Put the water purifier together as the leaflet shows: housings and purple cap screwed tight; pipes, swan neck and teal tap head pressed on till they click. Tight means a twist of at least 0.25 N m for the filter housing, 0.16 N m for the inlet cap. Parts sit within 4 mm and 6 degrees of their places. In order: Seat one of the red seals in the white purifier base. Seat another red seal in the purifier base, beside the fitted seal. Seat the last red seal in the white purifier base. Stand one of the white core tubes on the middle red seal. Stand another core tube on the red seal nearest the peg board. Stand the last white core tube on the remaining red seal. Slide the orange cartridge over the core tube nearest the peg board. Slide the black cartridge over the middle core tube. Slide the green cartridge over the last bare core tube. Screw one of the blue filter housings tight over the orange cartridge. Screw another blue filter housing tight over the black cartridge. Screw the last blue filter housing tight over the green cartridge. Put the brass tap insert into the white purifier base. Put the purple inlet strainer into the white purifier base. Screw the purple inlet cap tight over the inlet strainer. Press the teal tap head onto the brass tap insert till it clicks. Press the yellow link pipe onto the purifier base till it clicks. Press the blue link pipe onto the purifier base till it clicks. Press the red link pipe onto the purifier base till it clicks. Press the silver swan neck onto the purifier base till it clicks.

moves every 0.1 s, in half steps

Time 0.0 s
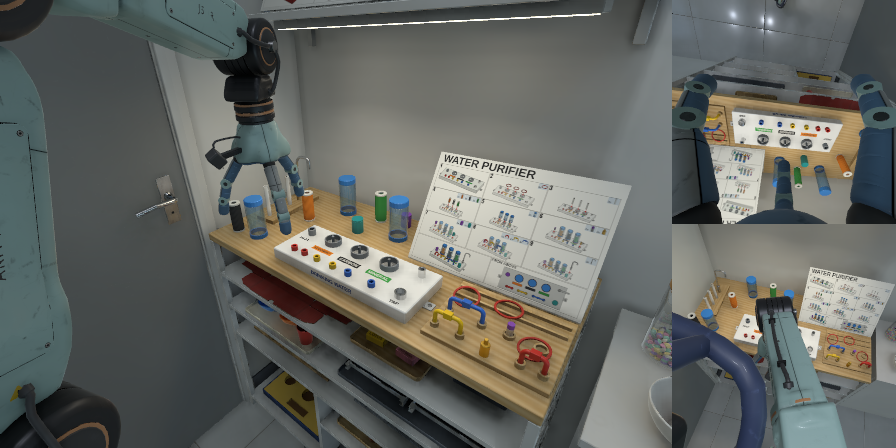C529 R467572397500600499456501590142t500418647i571541647m429541647e440488317

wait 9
R500500498t500501500i499500500m501500500
R506500489t500512500i490494500m510494500
R513498474
R524498450500502500500t500511499i491495499m509495499
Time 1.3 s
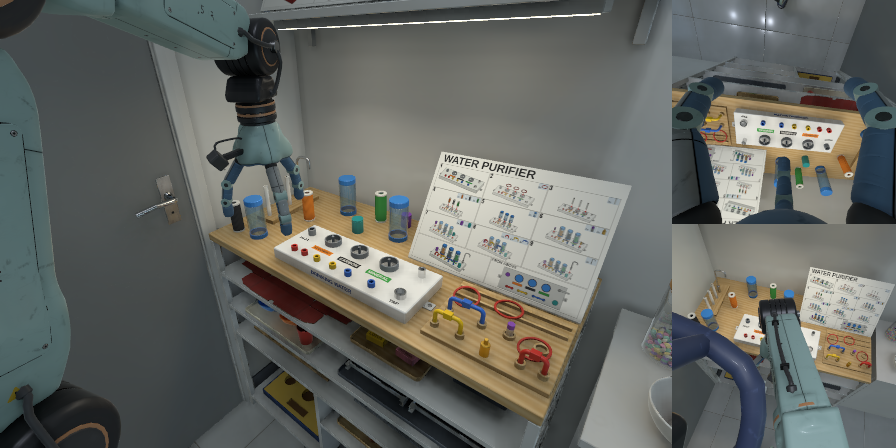C529 R469572394500600499456501590129t500428647i563536647m437536647e440488315

R533496427t500507499i491495499m509495499
R543496407500504500500t500506500i490495500m510495500
R550496392498506500500t500505500i490494500m510494500
R553496390498506498500t500505500i489494500m511494500
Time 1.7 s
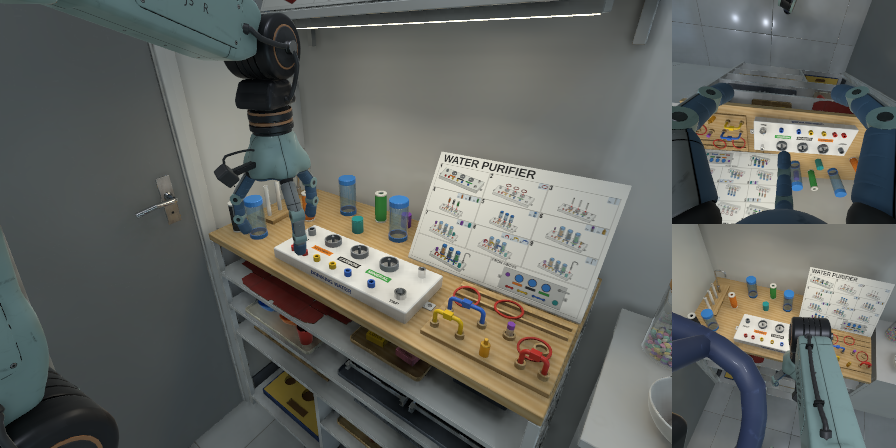C529 R478571374499600500459500591107t500436647i552530647m448530647e435486302

R553494390498508498500t500507500i490494500m510494500
R553494386498510500500t500508500i490494500m510494500
R551496388498510500500t500509500i490494497m510494497
R551496388496510497500t500509500i490494493m510494493
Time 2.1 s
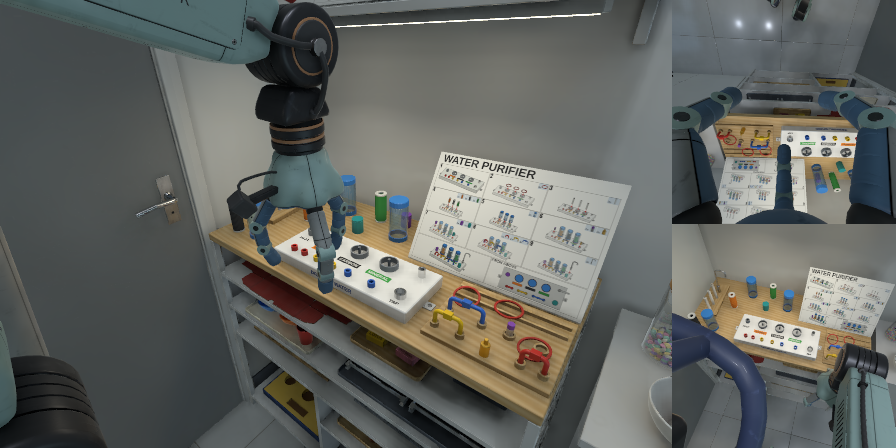C529 R489570350499600501465499594083t500445647i540523646m460523646e425485295

R552494384496510497500t500509500i490494490m510494490
R548494383496510499500t500508500i489494489m511494489
R544496380496512499500t500512493i490494492m510494492
R536496383496512497500t500512490i490494495m510494495
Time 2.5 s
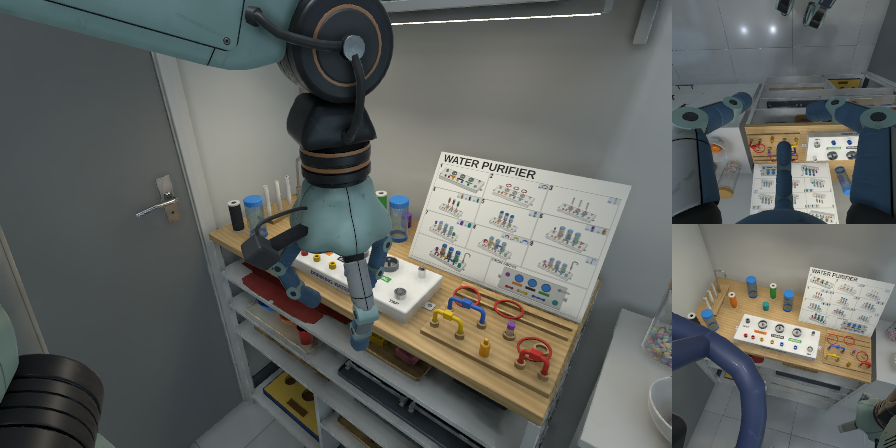C529 R499569324499600501473499596055t500456645i527516634m473516634e419486298

R528494379498512498500t500512488i492495498m508495498
R516494377496514499500t500511492i490494500m510494500
R509496375496514499500t500509495i496498500m504498500
R498496375496512499500t500507498i496498500m504498500
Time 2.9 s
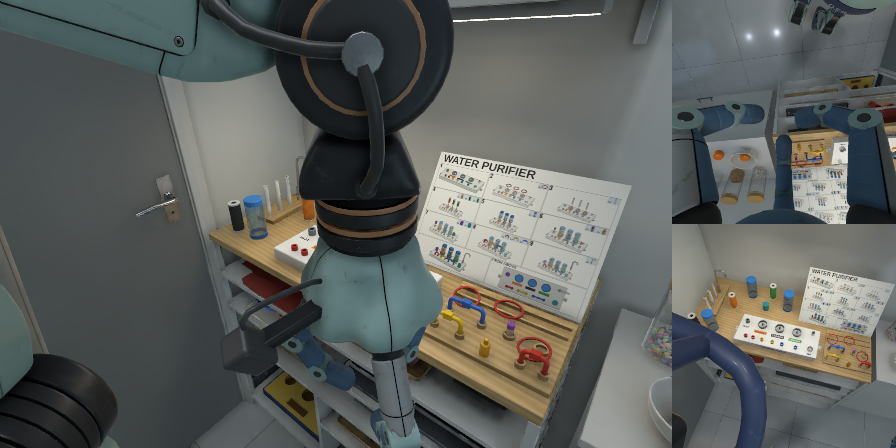C529 R503568297500600501482499598030t500471633i517510633m483510633e418486306

R490494378496510501500t500505500i498499500m502499500
R480494376496510501500t500505500
R473496378498512500500t500508500
R465494379498510500500
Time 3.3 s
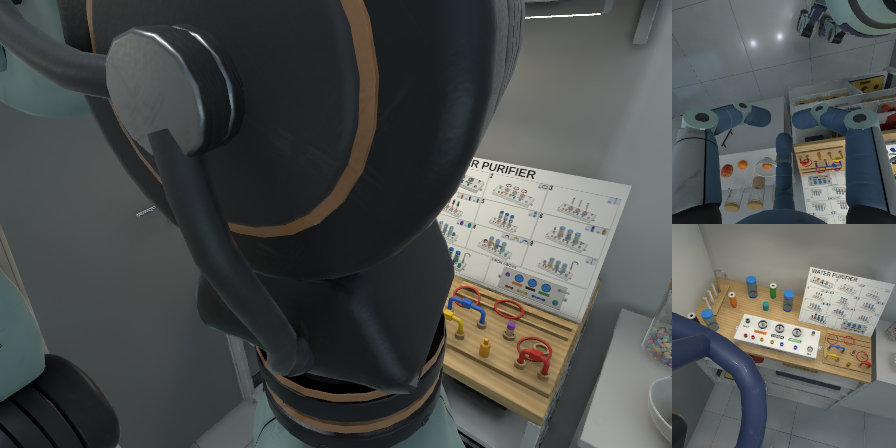C529 R499567271500600502491498600023t500478633i515509633m485509633e423486310

R461494380496508501500t500505500
R457496379496508501500t500501498i496497497m505497497
R457496387496506501500t500500499i499500500m501500500
R460496402498504502500t500501500
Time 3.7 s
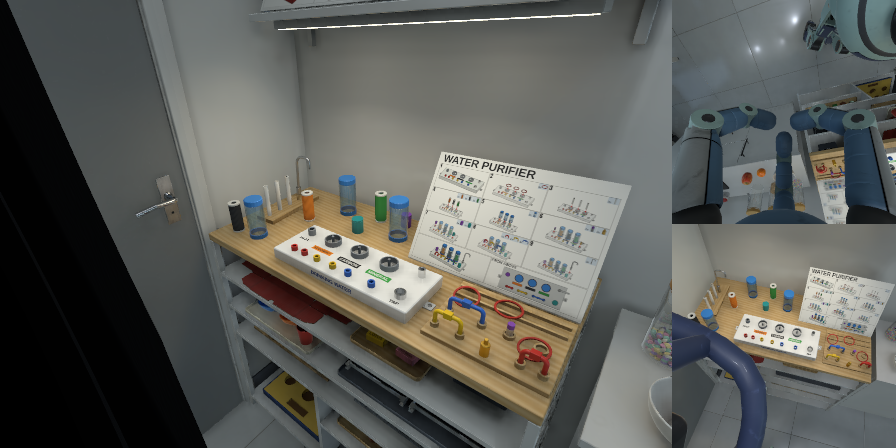C529 R489566245501600501496499600016t500482632i513508631m487508632e431486309

R467496418498504502500t500501501m498501501
R479498443
R487498465i501500500
R493500484
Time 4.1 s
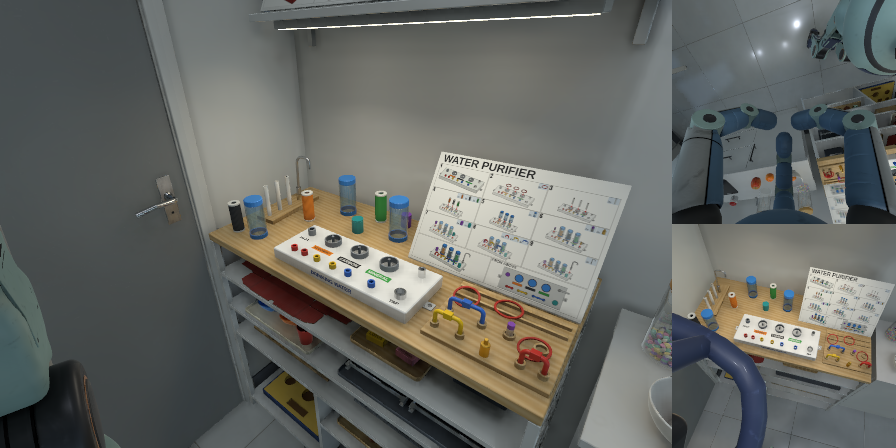C529 R484565232500600501498499600018t500483632i514509633m485509633e436486303

R499500496
hold
hold
B501501502
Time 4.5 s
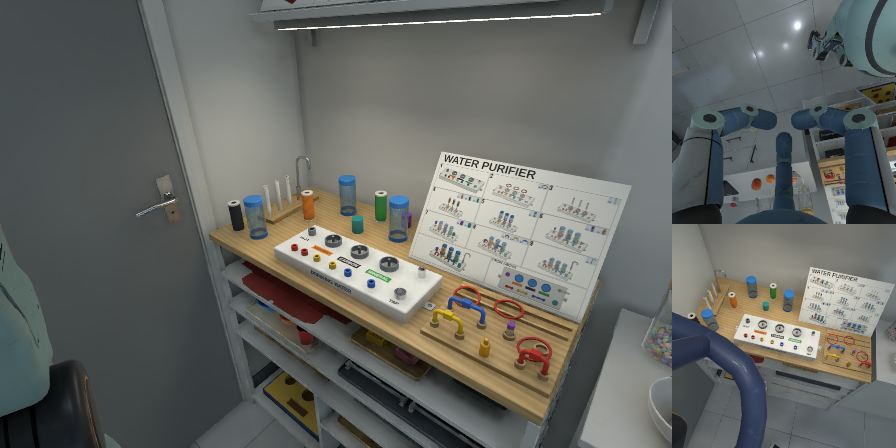C529 R483565231500600500498500600018t500483633i515509633m485509633e436486303

B503502507
B507504515
B511507524
B515510532
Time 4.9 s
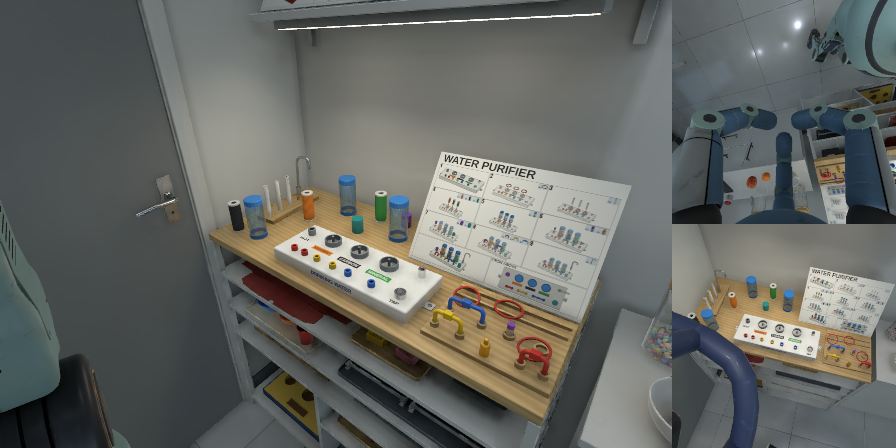C529 R488565236500600500493500600018t500483633i515509633m485509633e438486306

B518512539
B521514546
B524517553
B527519560
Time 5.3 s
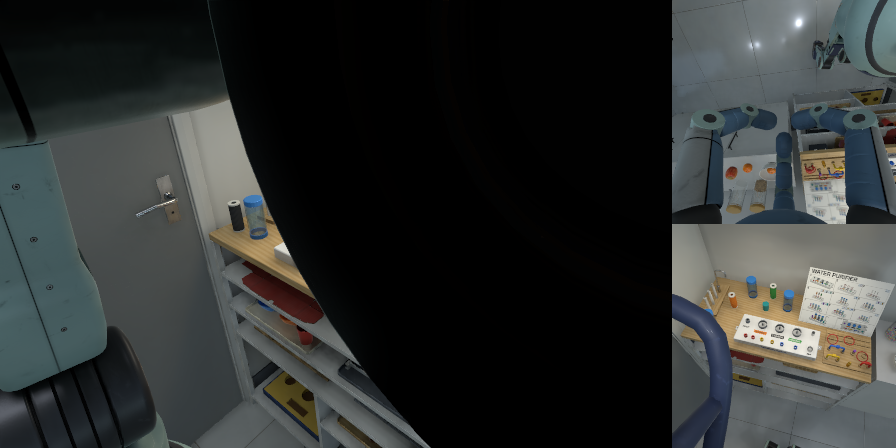C529 R502565255500600500480500598018t500483633i515509633m485509633e442486317

B529520564
B531522568
B533523572
B534524576
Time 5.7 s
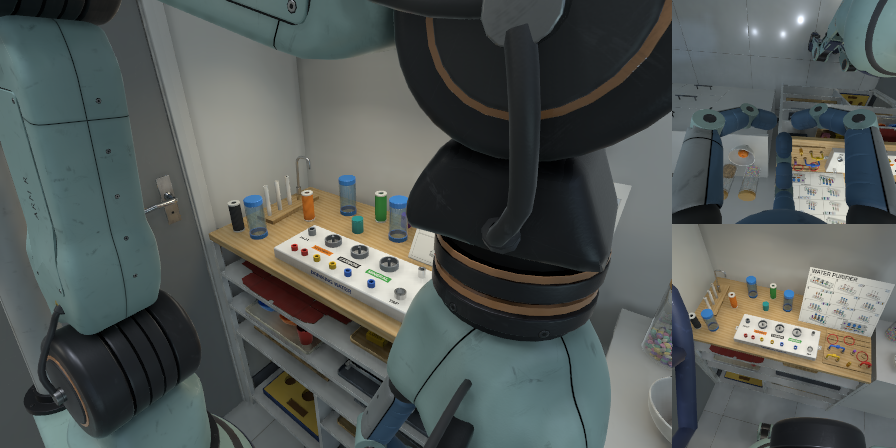C529 R517565286500600500459500591018t500483633i515509633m485509633e446486334

B534525578
B536526581
B537527582
B537527582
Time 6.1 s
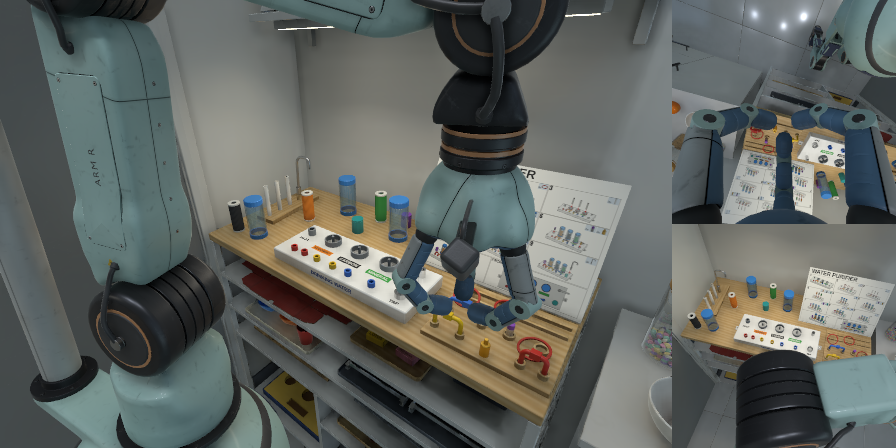C529 R527565325500600500438500579018t500483633i515509633m485509633e446486355

B535526580
B535525579
B534525577
B532524572
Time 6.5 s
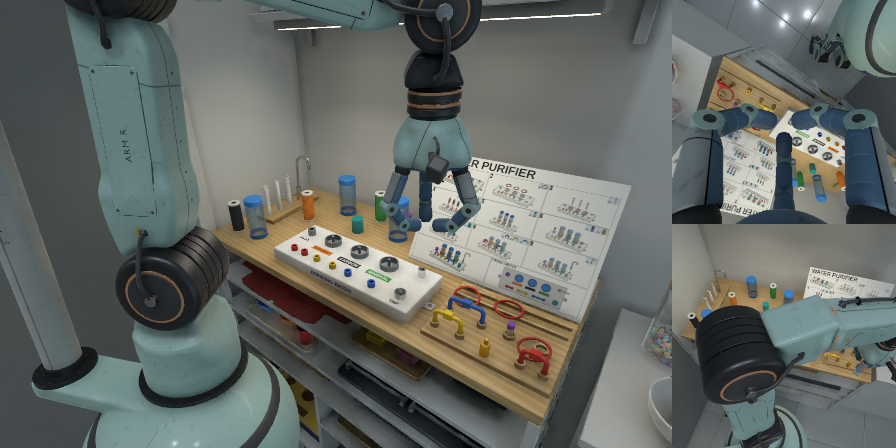C529 R526565366500600500421500561018t500483633i515509633m485509633e440486374

B530522568
B529520565
B527518560
B525517554
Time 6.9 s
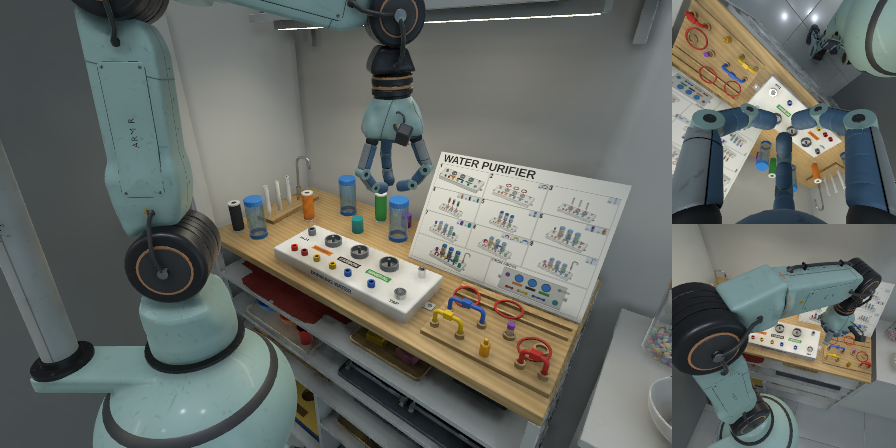C529 R518565397500600500411500545018t500483633i515509633m485509633e433486389

B521514545
B518512539
B514510532
B511507524
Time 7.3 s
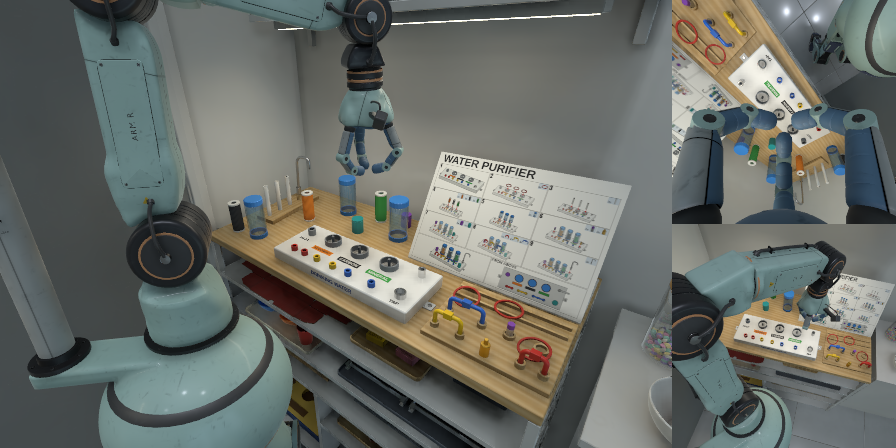C529 R510565416500600500406500533018t500483633i515509633m485509633e426486397

B507504515
B504502507
hold
hold
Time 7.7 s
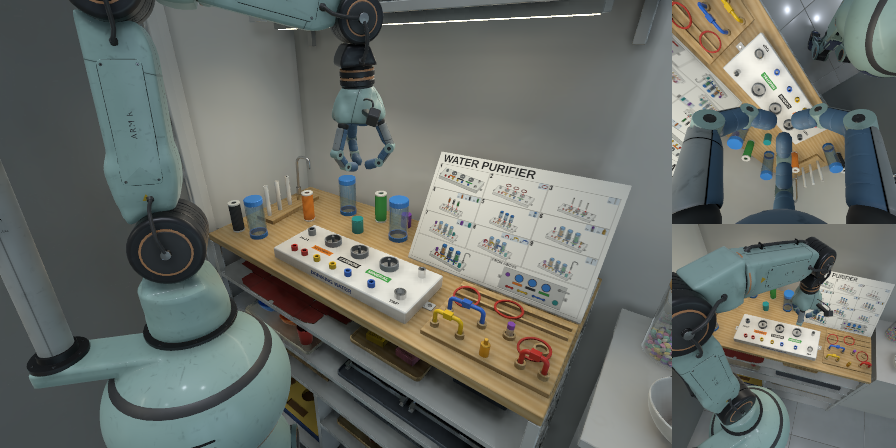C529 R508565420500600500405500531018t500483633i515509633m485509633e425486399

hold
hold
hold
R508510500
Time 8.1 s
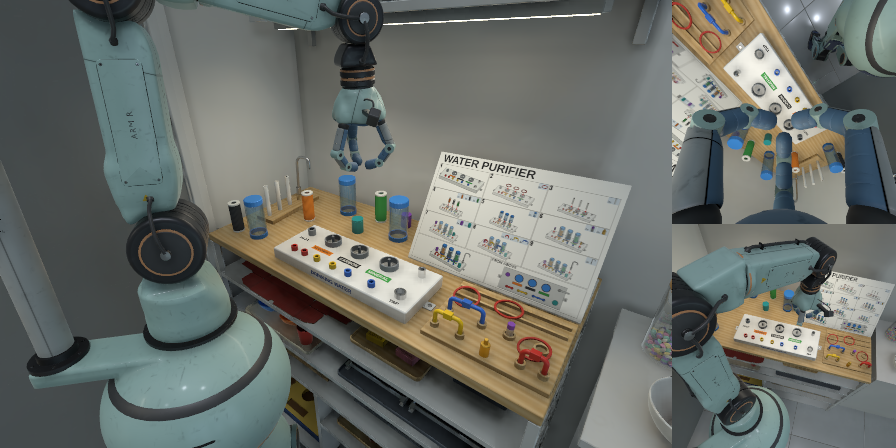C529 R508565420500600500405500531018t500483633i515509633m485509633e425486399

R520522500
R538540502
R557558501
R571574502
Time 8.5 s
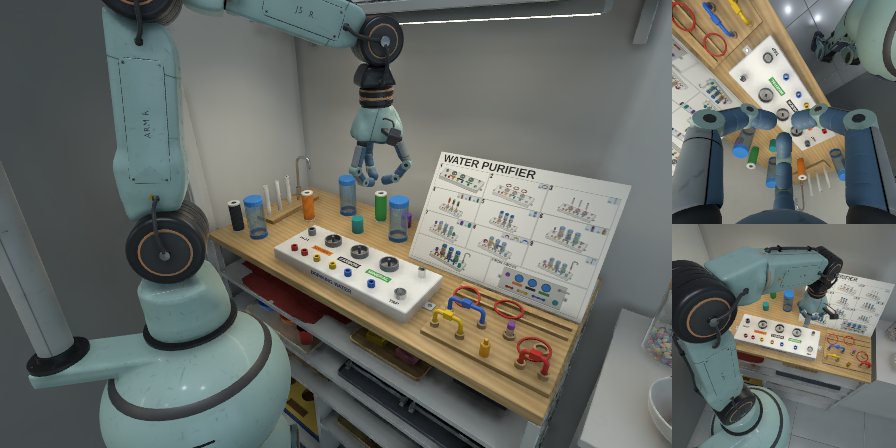C529 R518575420499600500405499531018t500483633i515509633m485509633e434487401

R581586502
R587592501
R587592501500498498500
R587592503
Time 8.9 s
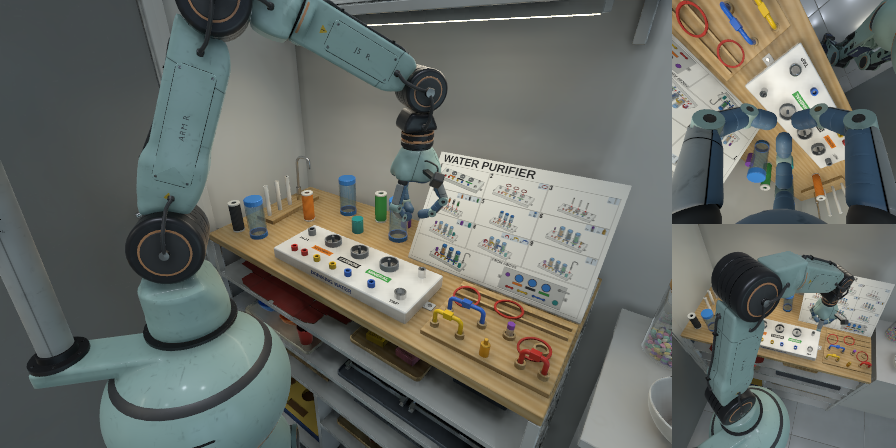C529 R536595421499600500405499530018t500483633i515509633m485509633e457493406

R585590503
R587592501
R587592501
R585590503
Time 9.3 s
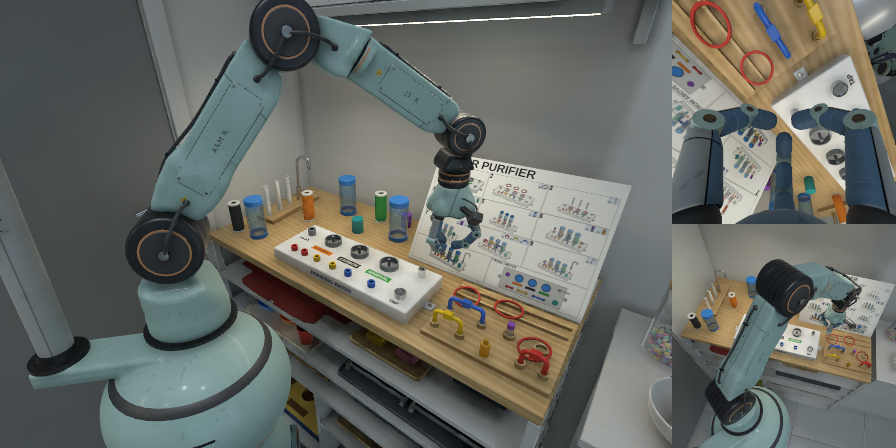C529 R555616421499600500404499530018t500483633i515509633m485509633e480506409

R581588502
R571576502
R559562502
R543542500
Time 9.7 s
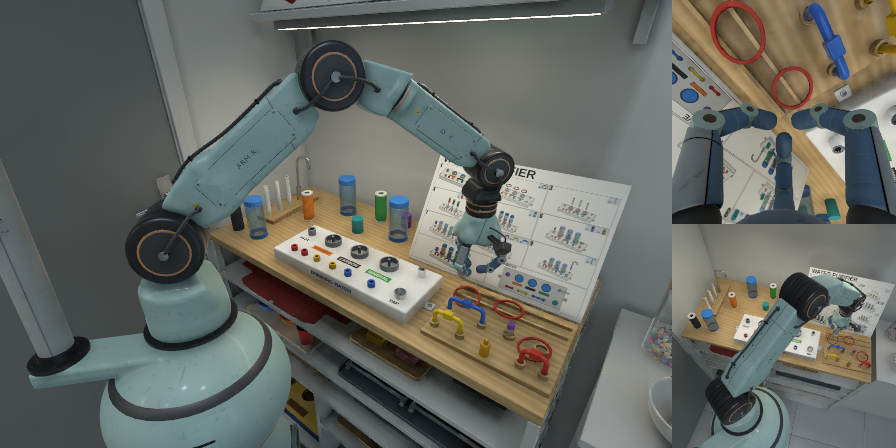C529 R570631421499600500405499530018t500483633i515509633m485509633e496521411

R526526501498498498500
R512512500
R502504500500500498500
hold
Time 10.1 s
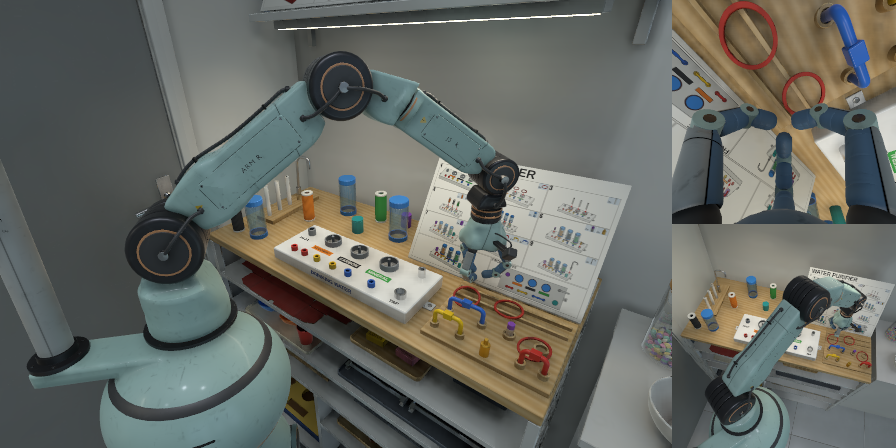C529 R572634421500600500404500529018t500483633i515509633m485509633e499525411

hold
R500508500
R498516502
R498524502
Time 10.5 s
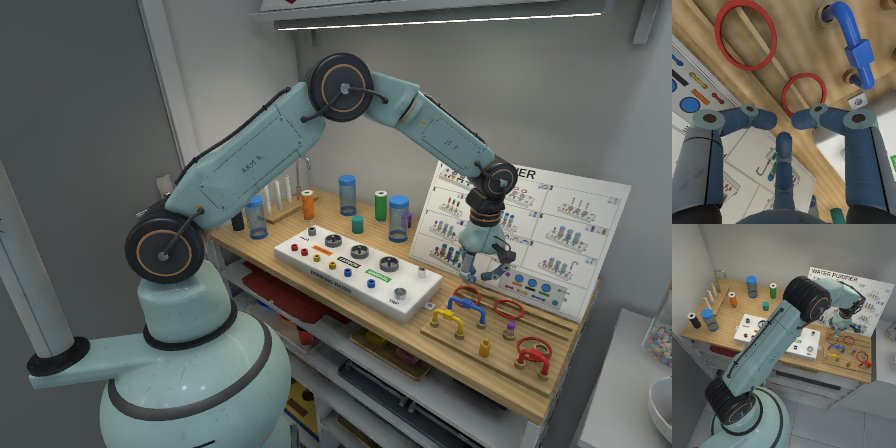C529 R572636421500600500404500529018t500483633i515509633m485509633e499526411

R498528502
R498530502
R498528500
R500520500
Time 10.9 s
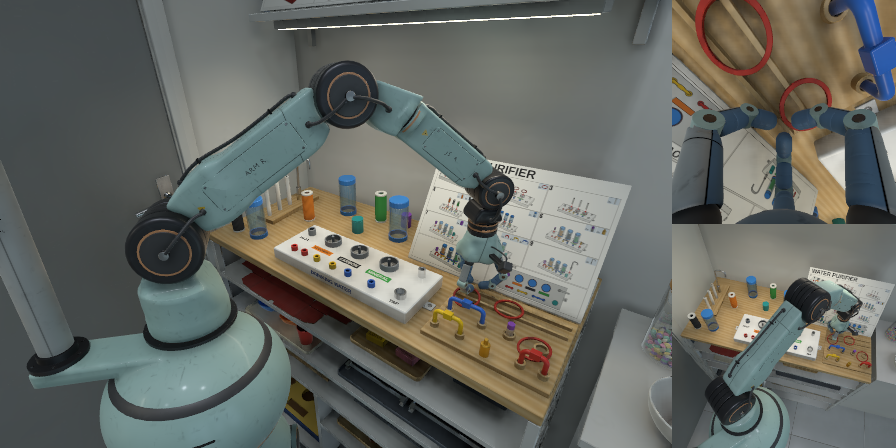C529 R571642422500600500404500529018t500483633i515509633m485509633e501528412

R500512500
R500506500
hold
hold
Rt500505500i496498500m504498500
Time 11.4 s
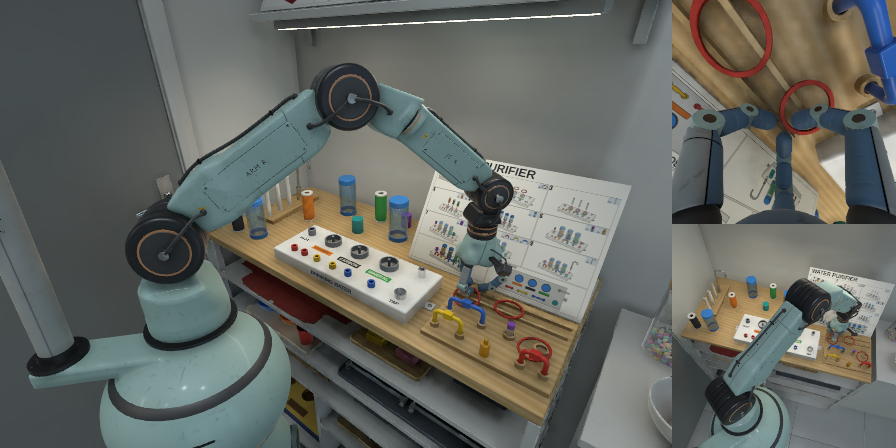C529 R571643422500600500404500529018t500483633i515509633m485508633e501529412

hold
Rt500505500i496497500m504498500
Rt500504500i496497500m504497500
Rt500504500i496497500m504497500
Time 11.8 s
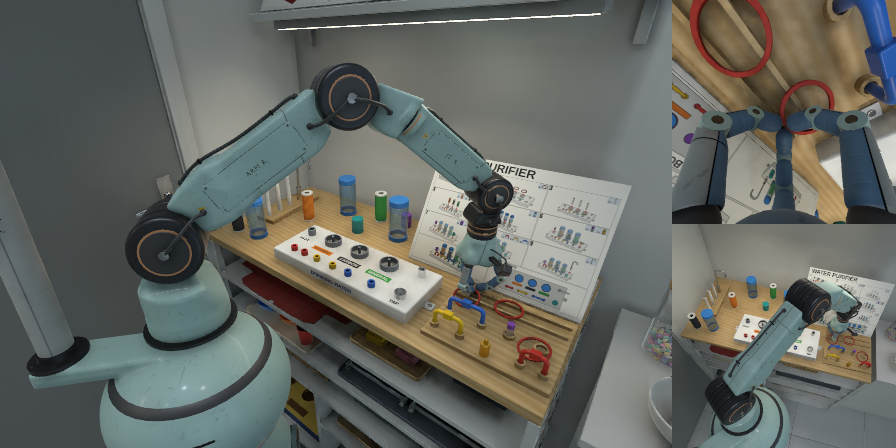C529 R571643422500600500404500529007t500489633i510505633m490506633e501529412

Rt500504500i495498500m504497500
Rt500500499i499500500m505498500
Rt500501499i498499498m502499498
Rt500503497i495497496m504498496
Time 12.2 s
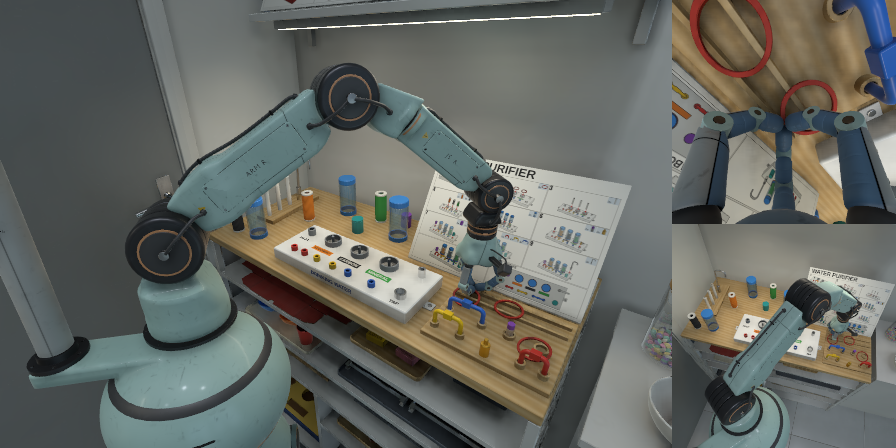C529 R571643422500600500404500529003t500490633i509505633m493504634e501529412

Rt500504498i494497496m504498496
hold
hold
hold
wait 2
